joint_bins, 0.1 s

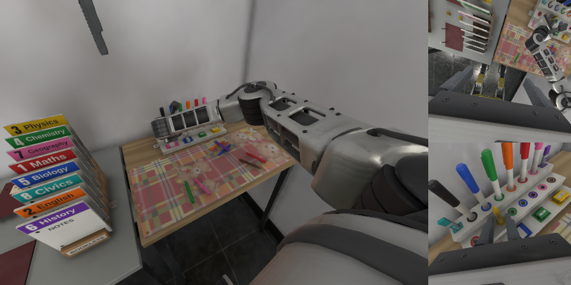R joints 84 25 -109 71 -147 71 -75, 660 -252 61, 66 -47 -59, -58 -81 0, 24. L joints 131 1 -96 55 -53 109 -122, 433 -11 420, 0 0 -100, 0 -100 0, 110. Torso joints 338. Base. Head -36 40. Camera 109 -49 460, 62 -45 -64, -58 -81 0

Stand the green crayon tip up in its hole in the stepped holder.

130 129 128 133 129 132 128 55 128 128 128 128 128 128 128 255 128 128 128 128 128 128
